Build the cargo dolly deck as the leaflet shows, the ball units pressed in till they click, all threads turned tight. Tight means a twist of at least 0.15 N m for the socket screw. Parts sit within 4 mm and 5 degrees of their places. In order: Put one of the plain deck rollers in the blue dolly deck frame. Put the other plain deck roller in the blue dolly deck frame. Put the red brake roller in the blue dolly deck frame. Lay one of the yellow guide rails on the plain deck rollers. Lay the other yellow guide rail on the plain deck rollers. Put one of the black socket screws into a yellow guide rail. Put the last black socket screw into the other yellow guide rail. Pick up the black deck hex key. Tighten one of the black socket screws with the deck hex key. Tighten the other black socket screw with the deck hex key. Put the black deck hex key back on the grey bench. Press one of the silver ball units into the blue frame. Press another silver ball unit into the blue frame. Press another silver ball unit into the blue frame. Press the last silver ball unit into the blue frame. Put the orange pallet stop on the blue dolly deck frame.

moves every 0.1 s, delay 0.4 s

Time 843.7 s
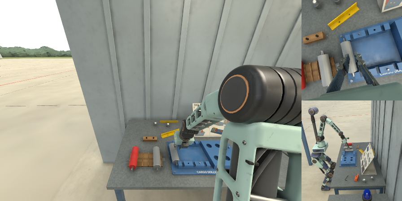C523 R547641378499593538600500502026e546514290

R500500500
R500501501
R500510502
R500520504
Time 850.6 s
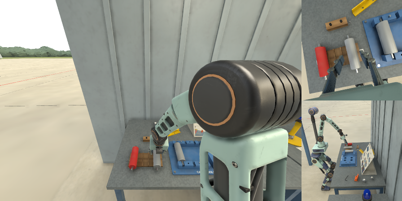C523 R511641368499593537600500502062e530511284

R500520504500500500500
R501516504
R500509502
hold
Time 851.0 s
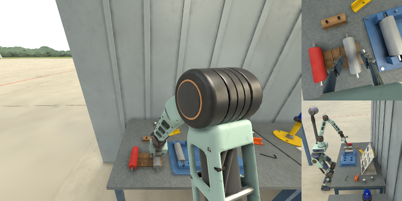C523 R511651370500593537600499502062e527514292

hold
R500500500500500500460
R500500500500500500460
R500500500500500500460
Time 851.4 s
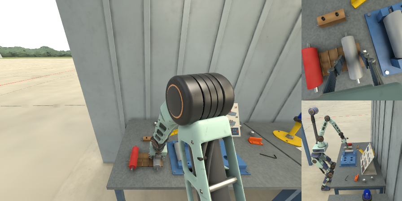C523 R511656371500593537600499502062e523518298

R500500500500500500460
R500500500500500500490
R500500500500500500490
R500500500500500500490
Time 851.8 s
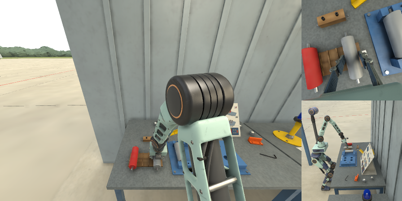C523 R511656371500593537600499502047e523518298

hold
hold
hold
hold
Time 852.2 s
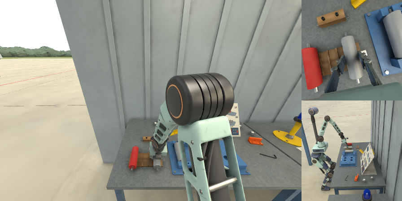C523 R511656371500593537600499502046e523518298

R500485500
R501469500
R509456502
R519454503
R534465505
R548480507
R555492508
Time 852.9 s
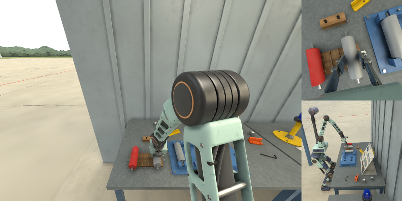C523 R511650371500593537600499502046e527515293

R556496508
R557499508501500499500
R556502508
R555507507
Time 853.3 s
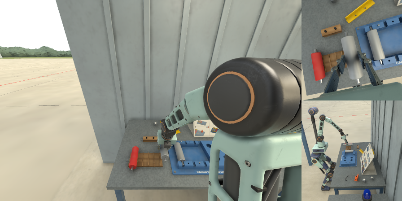C523 R525636373499593536600500502046e536511283

R551513507
R540521505
R528526503
R514517502
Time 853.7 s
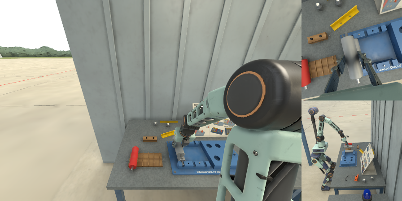C523 R550635377499593537600501502046e545512285

R504505500
hold
hold
R499503499
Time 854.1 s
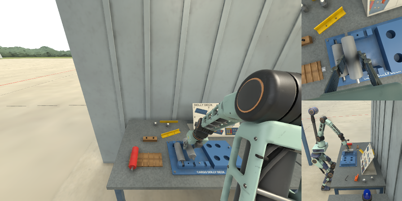C523 R568644380499593537600501502046e556517293

R499507499
R500509499
R500508499499500500500
R500506499
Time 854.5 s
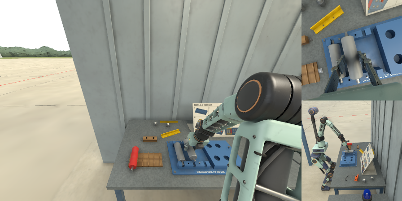C523 R570646380499593537600500502046e557517294

R500506500
R500509499
R500511499
R500507500
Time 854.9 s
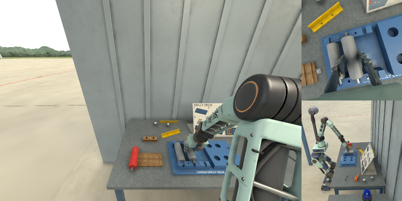C523 R569650379499593536600500502046e558519296

hold
hold
R500500500500500500511
hold
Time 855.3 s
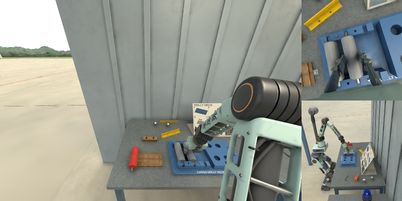C523 R569654379499593536600500502046e559520299

hold
hold
R499494498
R499482496
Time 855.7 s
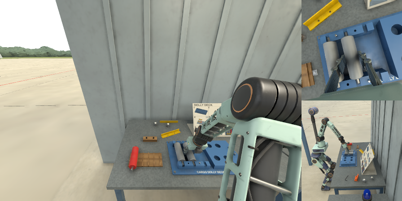C523 R569654379499593536600500502048e560521299

R500471494500500500504
R500466493
R489469493
R471478494
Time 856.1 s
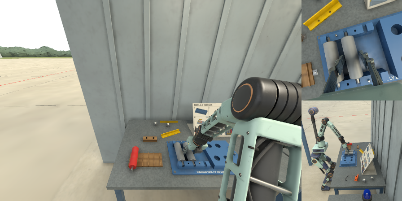C523 R569654379499593536600500502058e559520298

R457488496500500500500
R450496497
R450502497
R449503498
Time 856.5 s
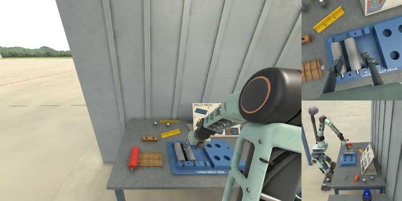C523 R567640376499593536600500502062e553514288

R449502497501500501500
R448501496
R449501495
R449501495
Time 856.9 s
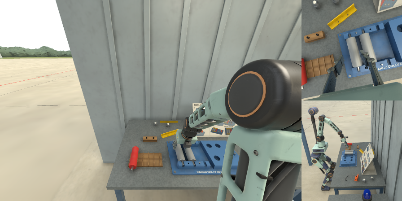C523 R547637374500593537600499502062e543512284

R449501495
R448501496
R449502495501500501500
R448503495
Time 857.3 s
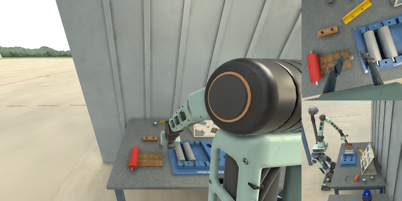C523 R524638373500593538600500502062e535511284

R450504495e483505509
R450506495
R453505496
R458505496
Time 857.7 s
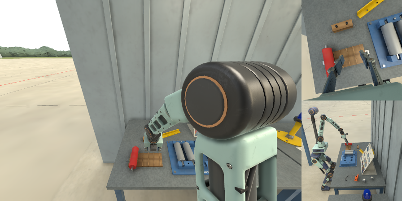C523 R501638370500592538600500502062e526512285

R472504497
R488502499
hold
hold
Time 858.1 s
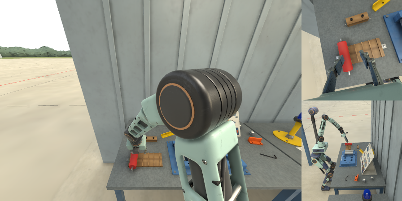C523 R479640368500592539600500501062e517515289

R500500500500499500500
hold
hold
R501512503
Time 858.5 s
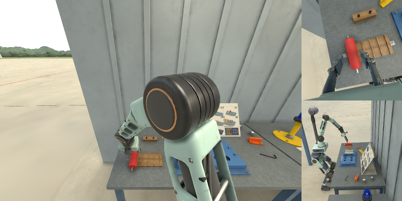C523 R472641367500592539600500501062e513516290

R501523506
R500527507
R500524506
R500520505
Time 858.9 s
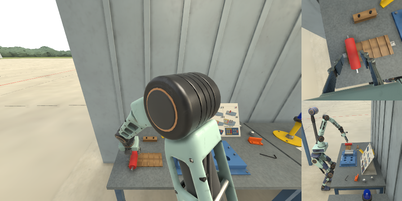C523 R472641367499592539600500502062e514516290

R500516503
R500508502
hold
R500500500
